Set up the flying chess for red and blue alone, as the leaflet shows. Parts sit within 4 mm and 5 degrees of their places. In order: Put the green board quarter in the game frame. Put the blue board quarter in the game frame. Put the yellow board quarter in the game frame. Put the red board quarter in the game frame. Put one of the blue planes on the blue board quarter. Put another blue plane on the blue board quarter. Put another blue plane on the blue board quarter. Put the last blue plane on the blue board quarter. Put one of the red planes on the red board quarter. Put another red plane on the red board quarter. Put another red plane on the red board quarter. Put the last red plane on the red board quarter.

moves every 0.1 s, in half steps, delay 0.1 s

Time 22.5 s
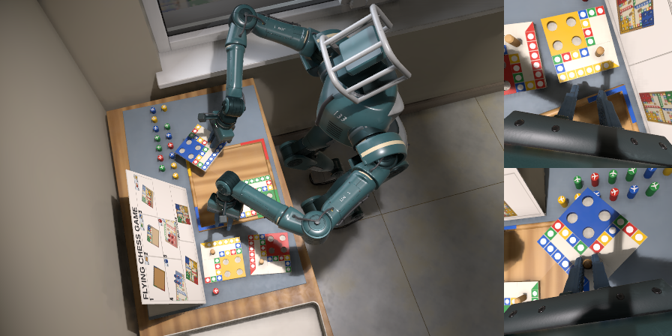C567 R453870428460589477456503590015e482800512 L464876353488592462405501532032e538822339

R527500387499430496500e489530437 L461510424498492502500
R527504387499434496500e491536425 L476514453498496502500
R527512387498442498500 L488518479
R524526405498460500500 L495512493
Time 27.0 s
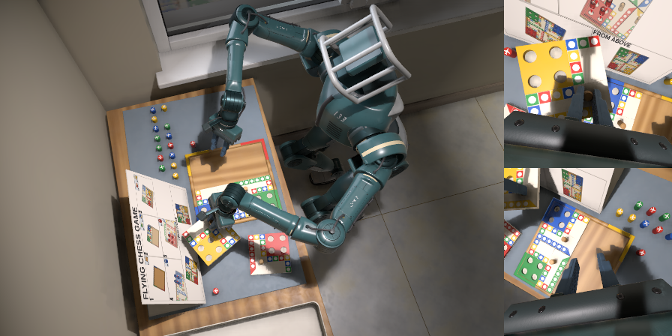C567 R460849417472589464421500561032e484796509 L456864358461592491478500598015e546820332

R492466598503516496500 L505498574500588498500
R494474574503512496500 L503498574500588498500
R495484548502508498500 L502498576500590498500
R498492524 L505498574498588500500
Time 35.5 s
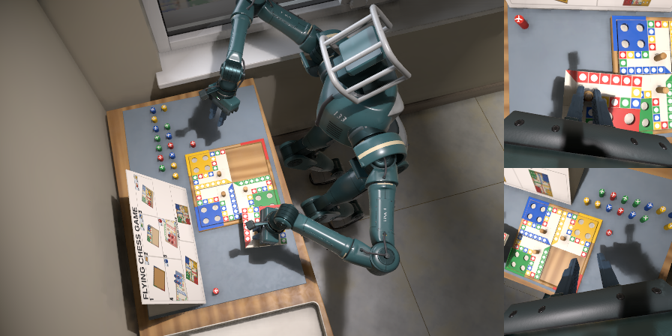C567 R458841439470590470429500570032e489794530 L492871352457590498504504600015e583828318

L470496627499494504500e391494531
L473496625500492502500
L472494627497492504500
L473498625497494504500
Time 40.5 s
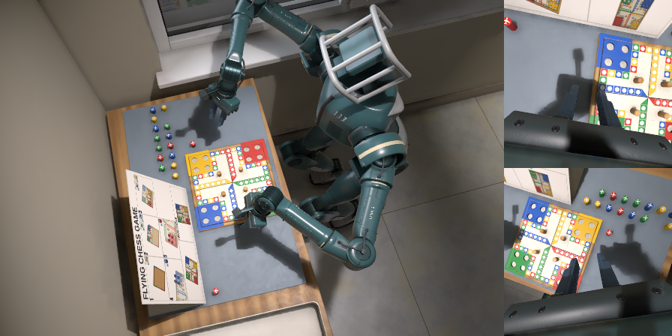C567 R458841439470590469429500570032e489794530 L482868358458591495488500599032e568827321

hold
hold
B500502504
B502508514
B503516529
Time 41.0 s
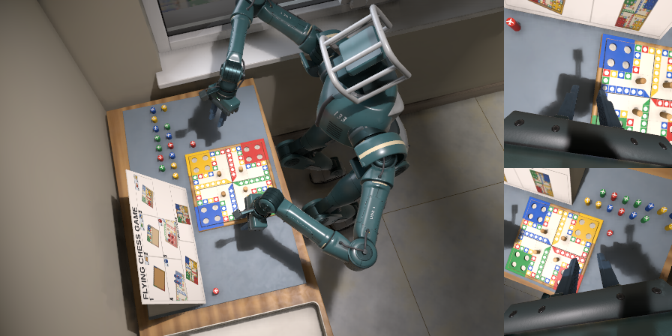C567 R459841436470590469428500569032e488794527 L483868355458591494486500599032e571827319

B504523542
B505527551
B505530556
L500500500 B505530557
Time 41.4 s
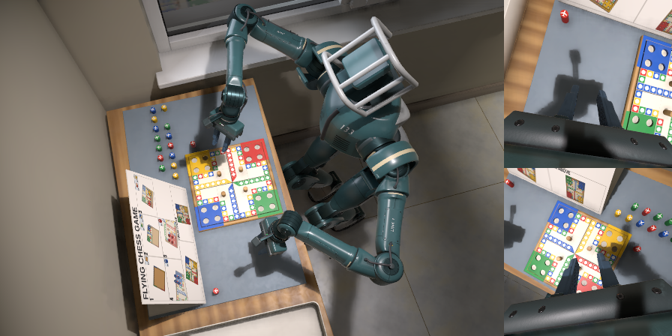C567 R465842405475590465418500557032e480794500 L501868329459591488471500596032e594827307

B505528552
B504523543
B503516531
B501508516
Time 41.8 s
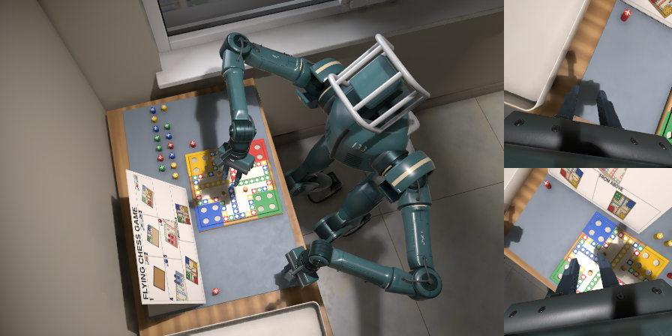C567 R475841379480590462411500546032e477794475 L521868308461590483459500591032e615827299

hold
hold
hold
hold
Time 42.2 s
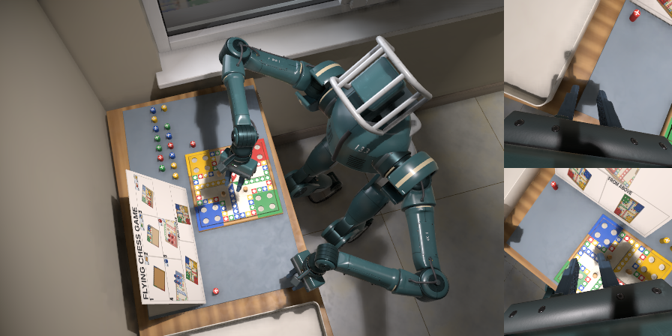C567 R475841378481590462411500545032e477794474 L522868308461591482458500591032e617827299

hold
hold
R485506510500504500497
R466512525500510500500
R439524547500520500500
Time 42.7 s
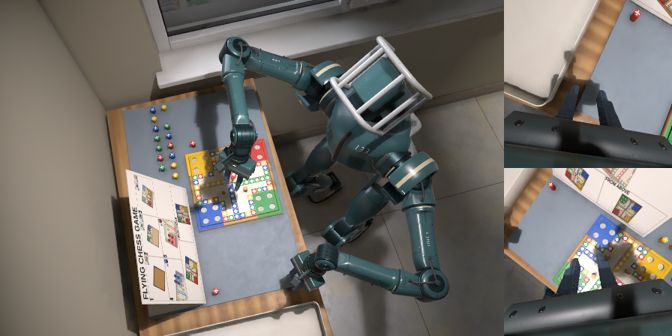C567 R472843380479590462412500548029e477795476 L522868308461591482458500591032e616827299

R415532566500530500500
R403538575500538500500
R399538578500544500500e503522549
R399540578500546500500e503520540
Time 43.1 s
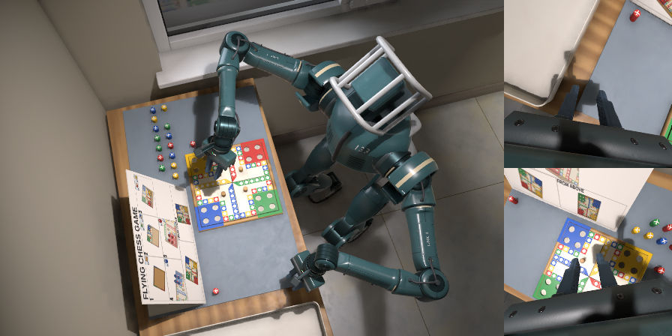C567 R451851396470590470429500571029e476801488 L522868308461591482458500591032e616827299

R398538577500548500500e502522530
R397540578502550501500e501522523
R398542579502548501500e499522515
R403552575500546500500e496520507
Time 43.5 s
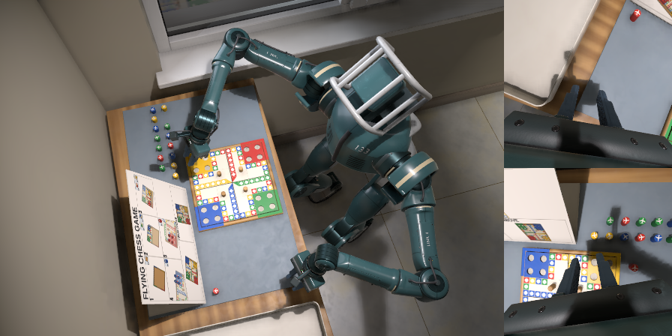C567 R428860414461591483460500592029e477806494 L522868308461591482458500591032e616828299

R415564566500542500500e492526498
R438574548502532501500e490528493
R462574529501524503500e491524488
R483556511499514502500
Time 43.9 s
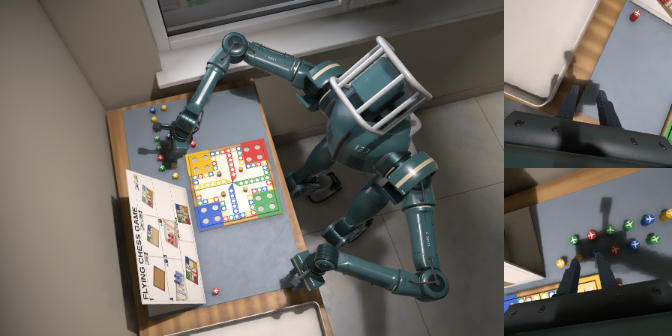C567 R414874425459591493483500598029e475811493 L522868308461591482458500591032e616827299

R495536502500506500500
R500516500
hold
R500500500
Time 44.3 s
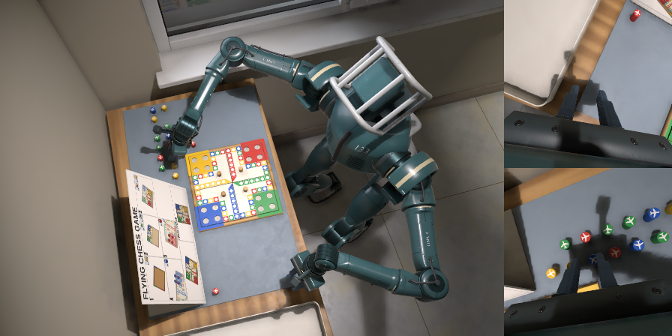C567 R413880426458591495487500599029e474813491 L522868308462591482458500591032e616827299

hold
R500502500
R497506505
R494512511497500501500
R495522509
R498530504
